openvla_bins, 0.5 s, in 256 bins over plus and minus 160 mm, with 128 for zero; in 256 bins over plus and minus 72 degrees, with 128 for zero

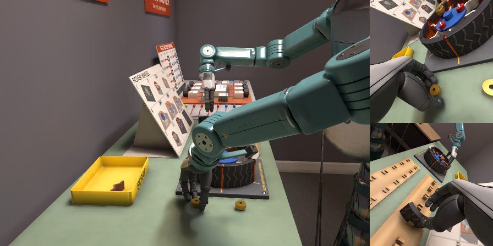R 98 -62 1276, 2 96 27, -14 27 -95, 24, tips 15 27 125, 24 66 125, 7 66 125. L 27 180 754, 2 96 27, 45 24 -86, 33, tips 15 -23 124, 24 -71 126, 6 -71 125. Base. Camera 387, -2 -96 -27

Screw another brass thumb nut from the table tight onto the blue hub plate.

128 128 128 128 128 128 63 128 128 128 128 128 128 128 128 128 128 128 128 128 128 128 20 129 113 125 127 138 126 128 137 126 128 128 128
